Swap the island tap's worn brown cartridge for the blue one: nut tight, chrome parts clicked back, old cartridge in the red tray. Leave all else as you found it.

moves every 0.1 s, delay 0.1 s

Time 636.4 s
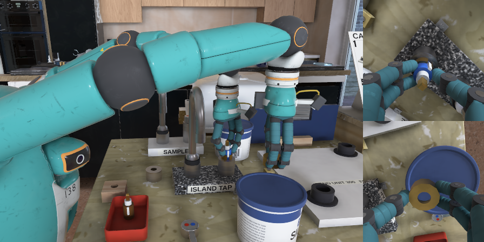C517 R549560378500600500491500400030t500476645i512523646m488523646e482516350 L533575427504600505429507430018t500519646i512483646m488484646e465509460

L499487500t500487495i500510497m500509497
Lt500477490i500517494m500517494
L500500500500500500500t500477488i500519492m500519492
L501501500t500486493i500513494m500510496
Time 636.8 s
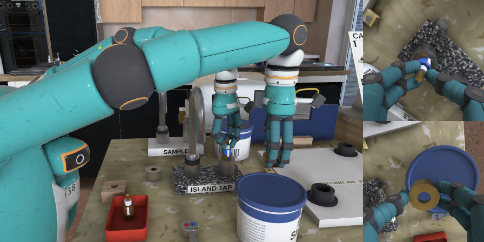C517 R548559378500600500491500400030t500476645i512523646m488523646e481516350 L532572427506600506429508430003t500510643i512488645m488491644e465508460

L501507500t500492497i500509497m500505499
L500513499t500495499i500506499m500502500
L500517499t500496499i500505499m500502500
L500517500
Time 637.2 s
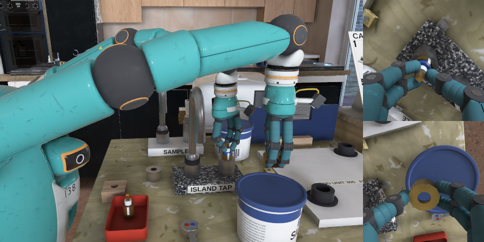C517 R548559378500600500491500400030t500476645i512523646m488523646e481516350 L533575426507600506429509430004t500511643i512488646m488491645e465508460

L500516501t500498499i500503499m500501500
L500514501t500499500i500502500
L500504501t500499500i500501500m500500501
L500492500t500499500i500499501m500499501
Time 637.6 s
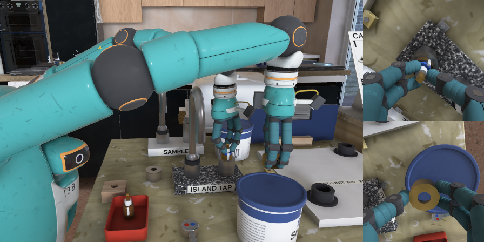C517 R548560378500600500491500400030t500476645i512523646m488523646e481516350 L533575427507600506429509430005t500512643i512489645m488491644e465508460

L500481500t500501500i500497501m500497501
L500475500t500502500i500497500m500496500
L499482501t500505500i500495500m500493500
Lt500508501i500493501m500491501
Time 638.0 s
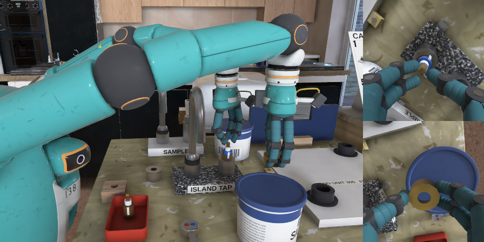C517 R549559378500600500491500400030t500476645i512523646m488523646e481516349 L533567427506600506429509430009t500513644i512486646m488488645e464507460

Lt500507501i500494501m500492501
Lt500506501i500496501
Li500497500
Lm500498501
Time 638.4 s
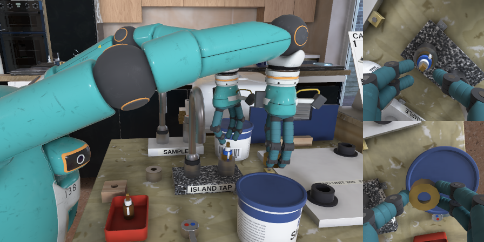C517 R549559378500600500491500400030t500476645i512523646m488523646e481516350 L533567427506600506429509430026t500522645i512479647m488479646e464507460

L500503500i500499500
L500508500e500500498
L500511500
L500509500
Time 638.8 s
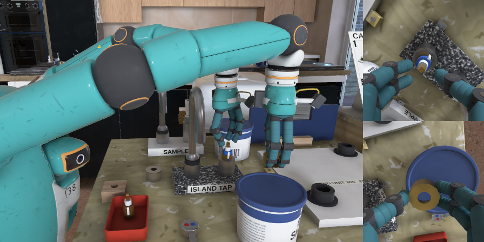C517 R549559378500600500491500400030t500476645i512523646m488523646e481516350 L533569427506600506429509430027t500523645i512478646m488478647e464507459

L500508500t500496501i500505500m500506500
hold
L500502500t500496500i500505500m500506500
Lt500495500i500505500m500505500
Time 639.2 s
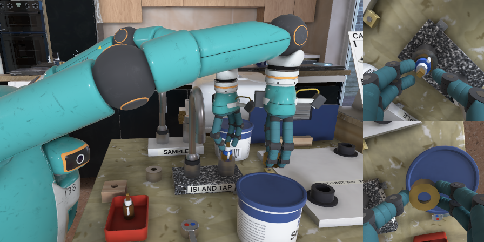C517 R549559378500600500491500400030t500476645i512523646m488523646e481516350 L533572427506600506429509430019t500519646i512482646m488483647e464508460

L500503500t500495499i500502500m500503499
L500507500t500488496i500508498m500509497
L500511500t500497499i500503499m500503499
L500513500t500502501i500501500m500499501
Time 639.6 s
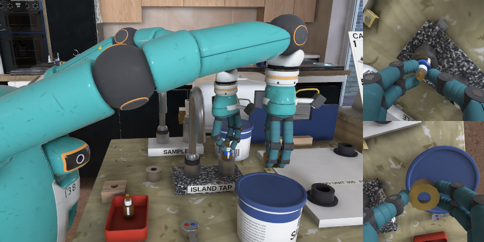C517 R549559378500600500491500400030t500476645i512523646m488523646e481516350 L533574426506600506429509430006t500511644i512487646m488489645e465508460

L500514501t500504502
L500517500t500503502m500496502
L500518500i500498502m500494502
L500518499t500502501m500493503
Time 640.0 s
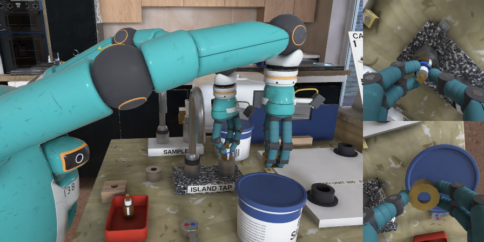C517 R548559378500600500491500400030t500476645i512523646m488523646e481516350 L533575427508599506429510430008t500514645i512488645m488490644e465508460

L500515499t500512501i500488503m500483504
L500508499t500513501i500486503m500481504
L500499500t500512500i500484503m500479504
L501488501t500502499i500485504m500480504
